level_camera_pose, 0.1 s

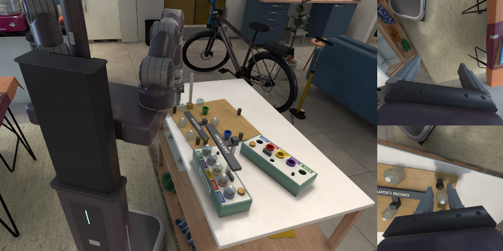R -32 724 1222, 1 100 0, -67 0 74, 34. L -657 509 1198, 0 100 0, -98 0 22, 94. Base. Camera 803, 4 58 81, 100 -6 0
R492681556501600500433500574034 L336627550500600500402500522094 B500500500

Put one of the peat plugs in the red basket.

R492685556
